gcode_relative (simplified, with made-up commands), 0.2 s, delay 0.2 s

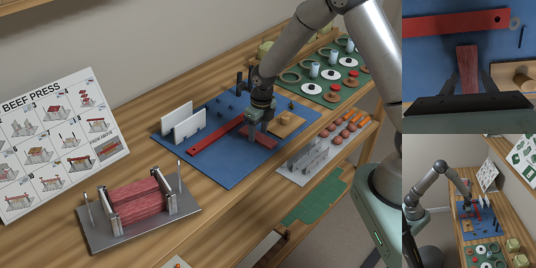R 336 -357 32, 0 -1 -100, -77 -64 1, 55. Base. Camera 624 676 892, -7 -77 -63, -99 10 -1

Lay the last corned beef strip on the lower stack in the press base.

G91 G1 X0.0 Y0.0 Z0.0 A0.0 B0.0 C0.0 S41.3
